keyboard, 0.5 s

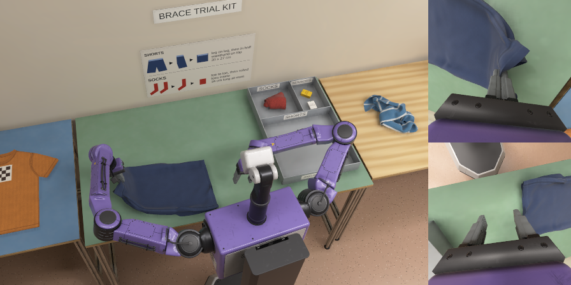R 141 1638 1032, -23 97 -6, -94 -24 -22, 59. L -390 1665 1047, 22 97 6, -94 23 -24, 5. Base. Camera 1770, 1 80 60, 100 -1 0

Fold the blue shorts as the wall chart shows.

L> d53 r44 w13 k1 j5 x5
